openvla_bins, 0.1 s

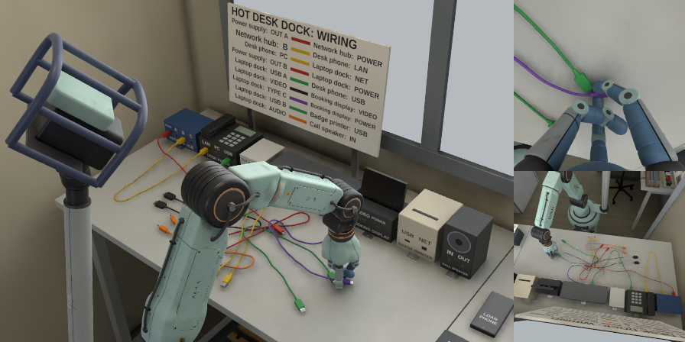R 205 266 1609, 7 81 59, 74 35 -57, 19, tips 0 29 102, 12 -9 145, -8 2 148. Base. Camera 1179, -7 -81 -58

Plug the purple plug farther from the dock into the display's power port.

128 128 128 128 128 128 7 128 128 128 130 132 128 128 128 128 128 128 128
